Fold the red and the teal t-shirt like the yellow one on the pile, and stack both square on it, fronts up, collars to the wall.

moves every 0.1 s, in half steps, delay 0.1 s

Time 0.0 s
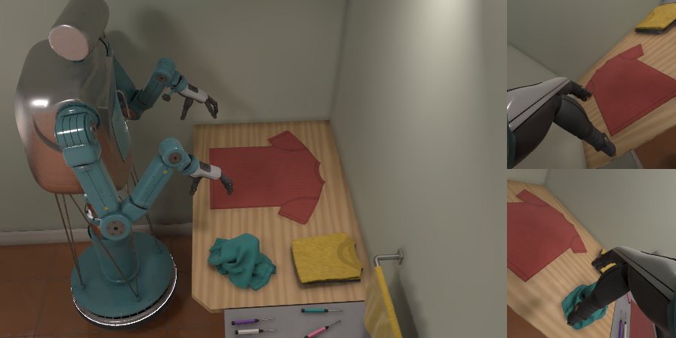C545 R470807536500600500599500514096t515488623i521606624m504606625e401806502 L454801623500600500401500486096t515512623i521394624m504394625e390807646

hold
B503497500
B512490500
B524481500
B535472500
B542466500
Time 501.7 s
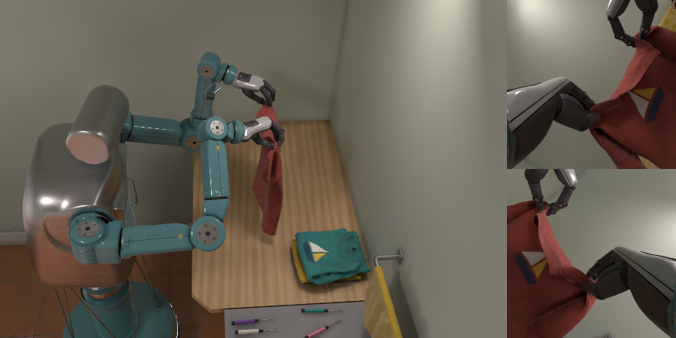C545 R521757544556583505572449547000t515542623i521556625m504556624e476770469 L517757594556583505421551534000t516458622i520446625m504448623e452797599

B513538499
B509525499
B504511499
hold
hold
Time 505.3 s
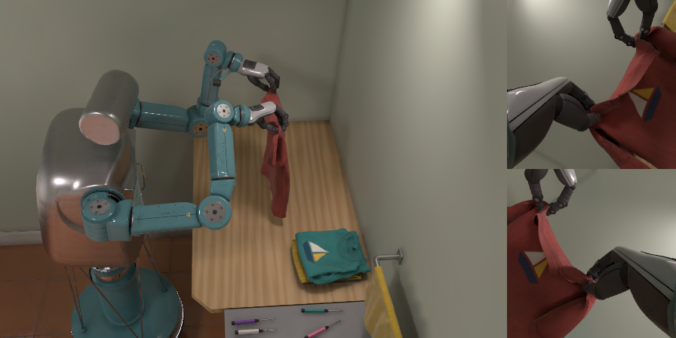C545 R524757556556583505572449547000t515542623i521556625m504556624e478770481 L519757605556583504421551534000t516458622i520446625m504448623e455797611

hold
hold
hold
hold
hold
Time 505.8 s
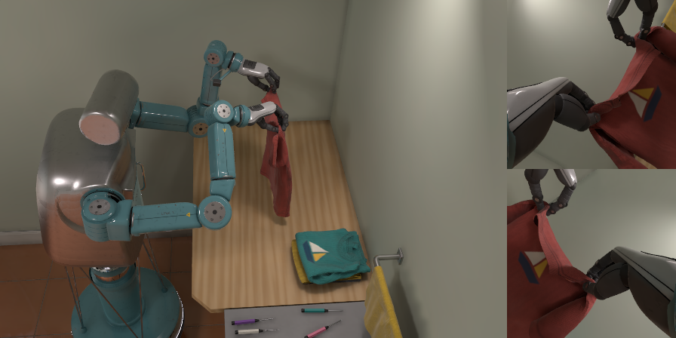C545 R524757556556583505572449547000t515542623i521556625m504556624e478770481 L519757605556583504421551534000t516458622i520446625m504448623e455797611

hold
hold
hold
hold
hold
hold
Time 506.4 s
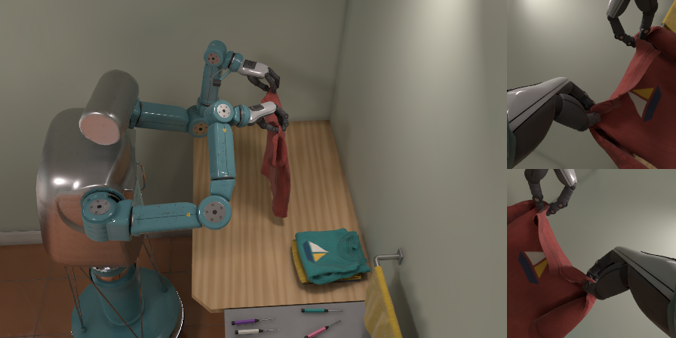C545 R524757556556583505572449547000t515542623i521556625m504556624e478770481 L519757605556583504421551534000t516458622i520446625m504448623e455797611

hold
R512500500501502498500 L512500500499500497500e498500512
R525498501502502497500 L525498501499498497500e493498524
R533498503503504495500 L535500504499498495500e493496528
R536498502503504495500 L537498503499498495500e494496527
R539500504503504495500 L540500502497498494500e494496527
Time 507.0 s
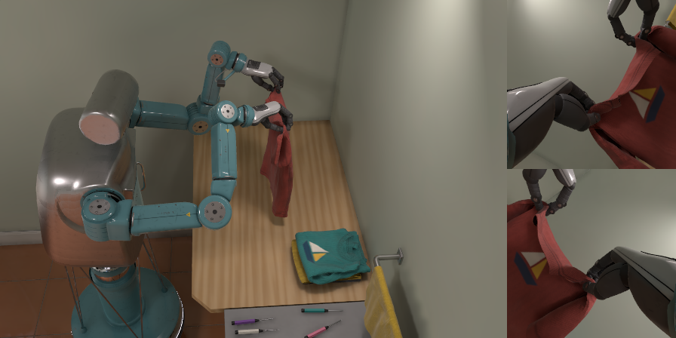C545 R529757556558581505572446544000t515542623i521556625m504556624e478771482 L525757606558581504422553533000t516458622i520446625m504448623e454796616

R543498502504504493500 L542498503497496494500e494492522
R545498503504506493500 L545500503498498492500e497494510
R546500504502506492500 L546500504498498492500
R548500505502506492500 L551500504498498492500
R551500504504506493500 L554500503498496492500e505492499
